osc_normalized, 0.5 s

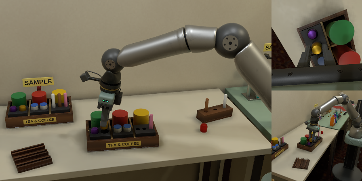R 588 -344 920, 14 -5 -99, -33 -94 0, 26. Camera 745 754 1573, -21 -87 -44, -97 23 2

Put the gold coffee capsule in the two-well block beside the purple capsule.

[0.003, 0.001, -0.034, 0.000, 0.000, 0.000, 0.57]
